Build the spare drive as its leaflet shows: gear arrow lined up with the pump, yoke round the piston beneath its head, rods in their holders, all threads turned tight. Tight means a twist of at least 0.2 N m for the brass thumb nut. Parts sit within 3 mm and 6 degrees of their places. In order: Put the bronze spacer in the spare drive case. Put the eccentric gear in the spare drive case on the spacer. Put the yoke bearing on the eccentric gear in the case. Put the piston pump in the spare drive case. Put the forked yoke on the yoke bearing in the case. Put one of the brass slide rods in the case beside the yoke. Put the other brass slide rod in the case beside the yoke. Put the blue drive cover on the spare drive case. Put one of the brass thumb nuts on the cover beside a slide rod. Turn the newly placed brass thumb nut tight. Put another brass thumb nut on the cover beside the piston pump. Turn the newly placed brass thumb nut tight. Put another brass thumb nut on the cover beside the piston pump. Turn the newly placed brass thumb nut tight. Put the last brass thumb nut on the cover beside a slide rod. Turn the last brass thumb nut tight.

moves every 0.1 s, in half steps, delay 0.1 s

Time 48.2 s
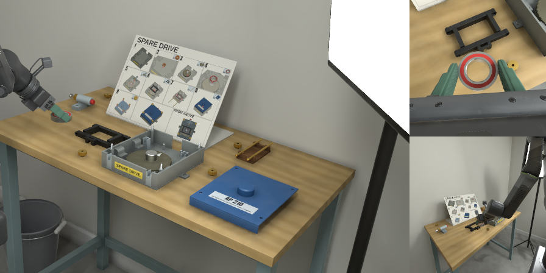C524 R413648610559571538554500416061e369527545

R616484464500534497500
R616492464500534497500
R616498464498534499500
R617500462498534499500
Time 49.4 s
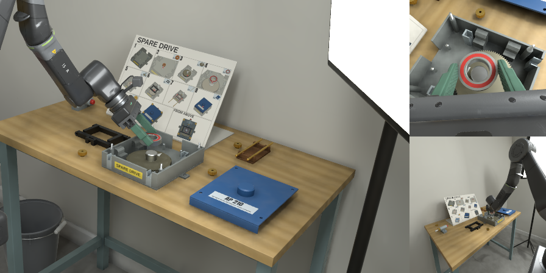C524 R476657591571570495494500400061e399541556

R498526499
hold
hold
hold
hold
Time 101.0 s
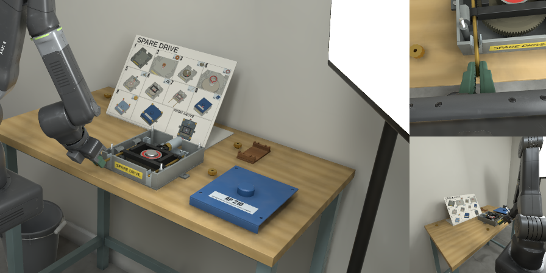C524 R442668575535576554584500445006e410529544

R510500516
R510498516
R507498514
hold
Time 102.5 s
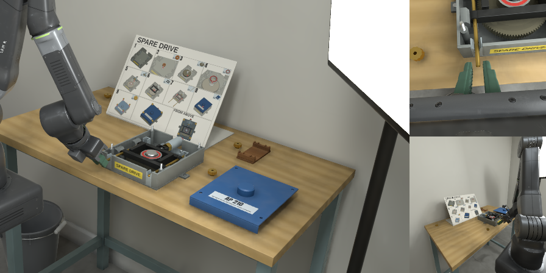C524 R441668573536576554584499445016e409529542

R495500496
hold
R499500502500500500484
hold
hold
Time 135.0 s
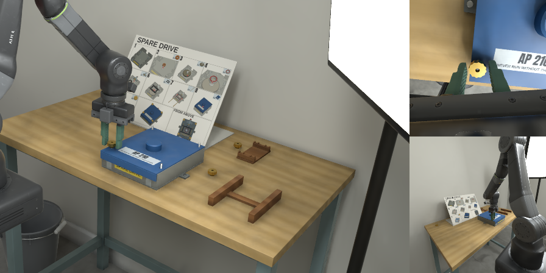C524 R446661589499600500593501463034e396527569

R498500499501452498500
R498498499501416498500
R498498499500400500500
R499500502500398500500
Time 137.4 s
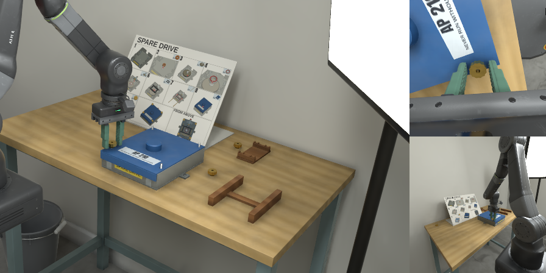C524 R447660589499600500439500421034e396527568

R497498500501398498500
R498500499500398500500
R498500499500398500500
R500498500501408498500
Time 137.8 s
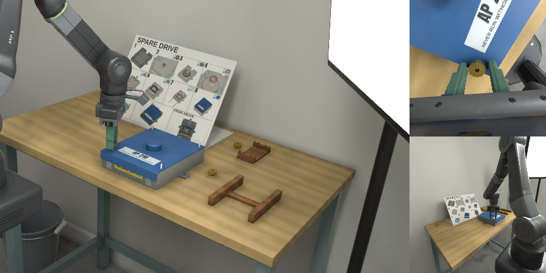C524 R446660589499600500512500401034e396527568

R500498500501446498500
R498500499500482500500
hold
R497498500500502500466
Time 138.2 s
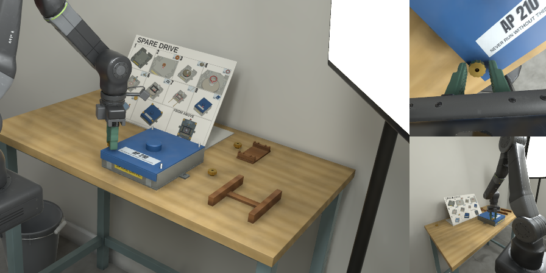C524 R447660589499600500536500407034e396527568

hold
hold
R500500500
hold
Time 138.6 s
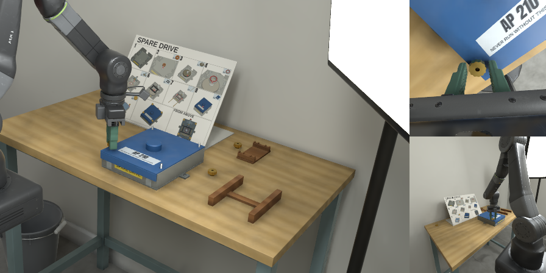C524 R446660589499600500535500406026e396527568

hold
R500500500500510500500
R500500500500550500500
R500500500500590500500
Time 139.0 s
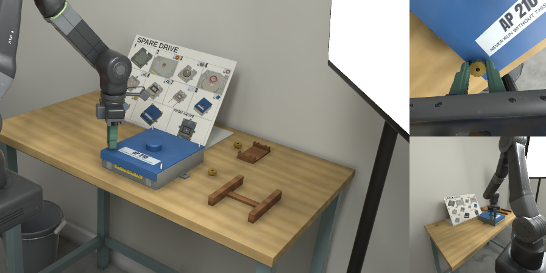C524 R446660589499600500519501402026e396527568

R498500499500608500500
R500500497499610502500
R500500497499610502500
R500500497499610502500
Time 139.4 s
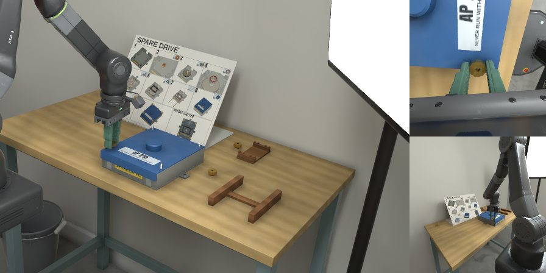C524 R446660589499600501441500419026e396527568

R500500497499610502500
R500500497499610502500
R500500497497610503500
R500500497497610503500
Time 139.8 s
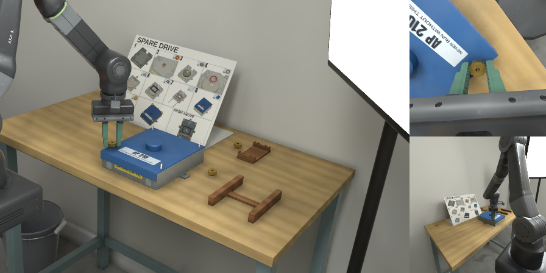C524 R446660589499600501401500490026e396527568

R498500496499610502500
R498500496499610502500
R497500497499610502500
R497500497499610502500
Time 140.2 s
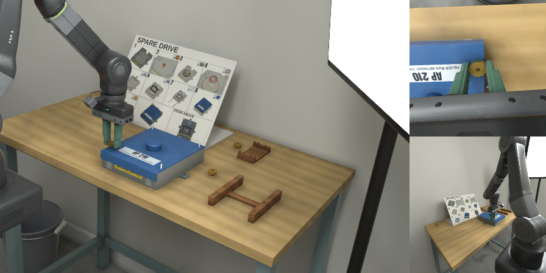C524 R447660589500600501426499567026e396527568

R497500497499610502500
R497500497500610503500
R497500497500610503500
R497500497499610502500
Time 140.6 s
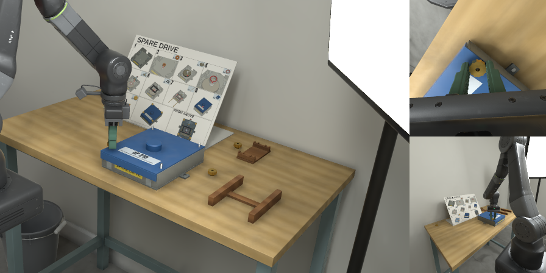C524 R447660589500600501500499600026e396527568

R497500497499610502500
R497500497499610502500
R498500499499610502500
R498500499499610502500
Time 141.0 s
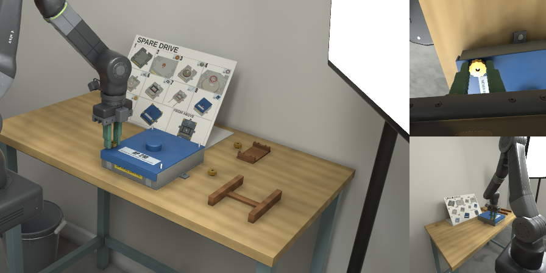C524 R447660589500600501575500567026e396527568

R498500499499610502500
R498500499499610502500
R498500499500610503500
R498500499500600503500
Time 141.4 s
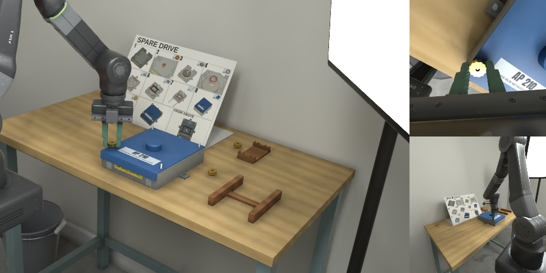C524 R446660589500600501599500489026e396527568

R498500499499558502500
R498500499499518502500
hold
hold
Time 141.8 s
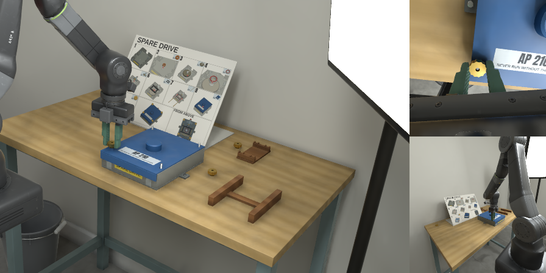C524 R446660589499600500593501464025e396527568

R498500499500500500510
R498500499500500500509
hold
hold
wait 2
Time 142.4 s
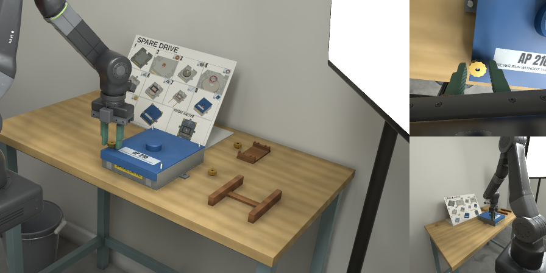C524 R446661588499600500593501464034e396527568

R499500502500490500500
R499500502500450500500
R500500500501410498500
R498498499501392498500
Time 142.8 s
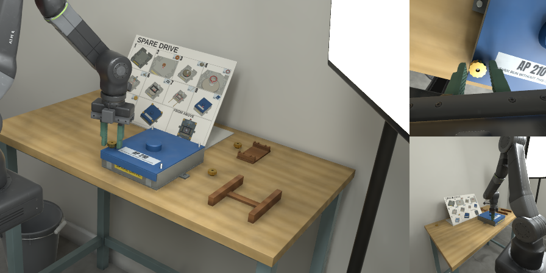C524 R447661589499600500600501499034e396527569

R498498499500390500500
R498498499500390500500
R500500500502390501500
R498500499503390500500
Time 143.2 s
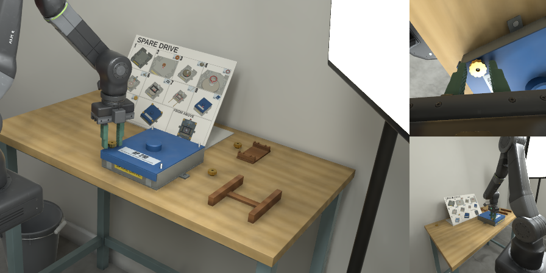C524 R447661589499600500567500574034e396527568

R498500499501390498500
R497498500501390498500
R499498502500390500500
R500500500500390500500
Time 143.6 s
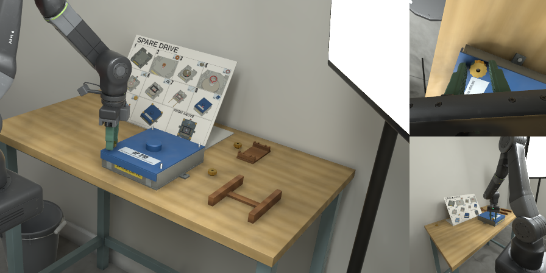C524 R446661589499600501490499599034e396527568

R498500499501390498500
R498498499501390498500
R498498499501390498500
R500500500501392498500
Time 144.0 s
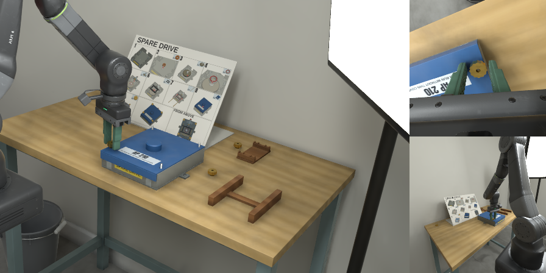C524 R447661589499600501419499559034e396527568

R498500499500392500500
R497500500500390500500
R497500500501390498500
R498498499501390498500
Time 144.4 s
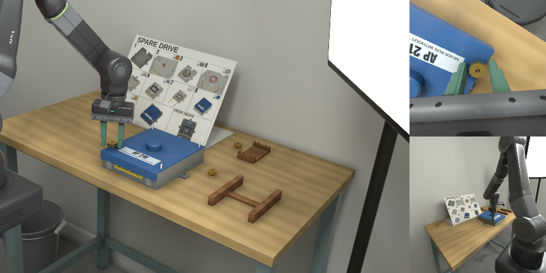C524 R446661589499600501402499480034e396527569

R498498499501390498500
R500498500501390498500
R500500500501390498500
R500500500501390498500
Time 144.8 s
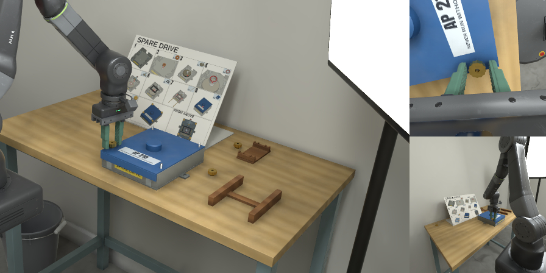C524 R447661589499600501449500414034e396527568

R498500499500390500500
R497498500500390500500
R497498500501402498500
R498500499501442498500
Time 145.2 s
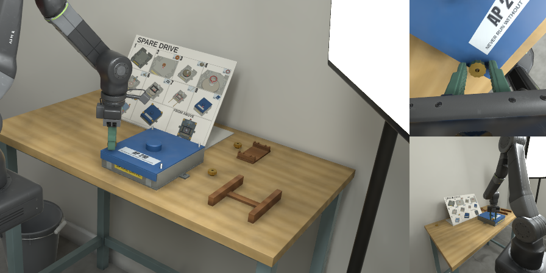C524 R446661589499600500527501404034e396527568

R498500499500480500500
hold
R500498500500500500466
hold
hold
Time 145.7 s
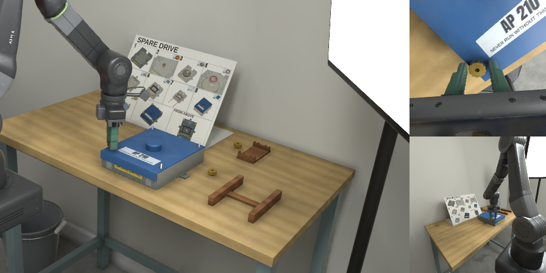C524 R447661589499600500536501407034e396527569

hold
hold
R498500499
R498500499500512500500
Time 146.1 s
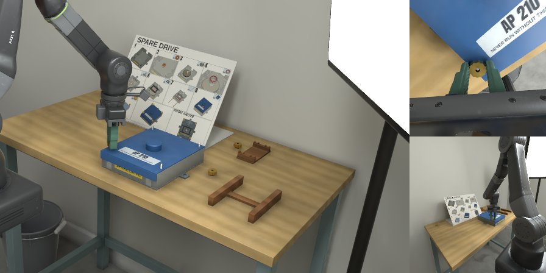C524 R447661589499600500535501407026e396527569

R498500499500552500500
R498500499500590500500
R498500499500606500500
R498500499499610502500
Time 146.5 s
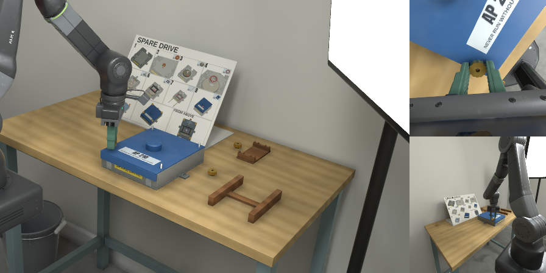C524 R447661589499600501479500402026e396527568

R498500499499610502500
R498500499499610502500
R498500499499610502500
R498500499499610502500
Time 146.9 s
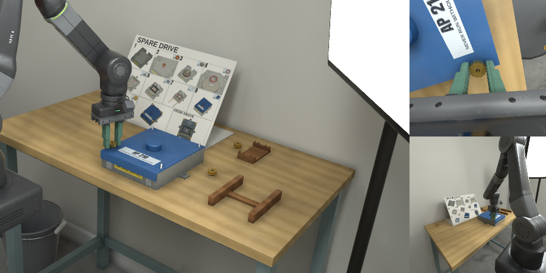C524 R447661589499600501413500451026e396527568

R498500499499610502500
R498500499497610503500
R498500499497610503500
R498500499499610502500
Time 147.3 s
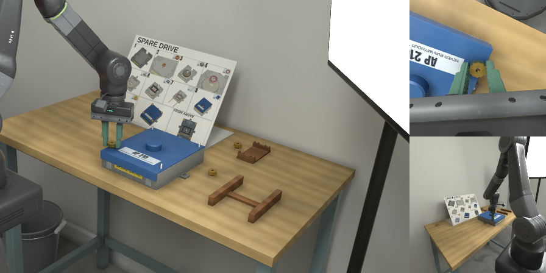C524 R446661589500600500405499531026e396527568

R498500499499610502500
R498500499500610503500
R498500499500610503500
R498500499499610502500
